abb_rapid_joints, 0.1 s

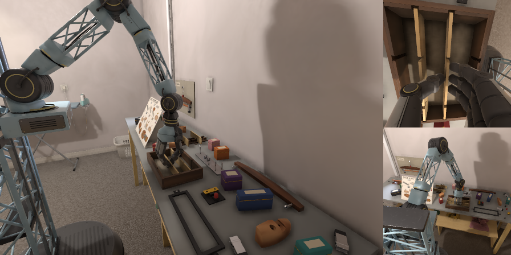R joints 14 46 -17 114 21 29 138, 550 -274 54, -11 2 -99, -99 8 11, 7, tips 0 -17 176, 30 13 178, 0 13 178, -30 12 178. Torso joints 596. Camera 251 -1014 463, 48 83 -30, 86 -51 -2
MoveAbsJ [14.4,46.0,-17.0,114.0,21.2,29.0,138.3], vmax, fine, tool0;
g_MoveTo 6.6;
Set_thumb [0.0,-17.1,175.8];
Set_index [30.3,12.8,178.4];
Set_middle [0.0,12.8,178.0];
Set_ring [-30.3,12.5,178.4];
Set_torso [596.0];

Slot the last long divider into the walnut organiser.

MoveAbsJ [14.4,45.9,-17.0,114.0,21.1,29.1,138.3], vmax, fine, tool0;
g_MoveTo 10.3;
Set_thumb [0.0,-18.8,175.5];
Set_index [30.3,15.3,177.9];
Set_middle [0.0,14.3,177.6];
Set_ring [-30.3,15.0,177.8];
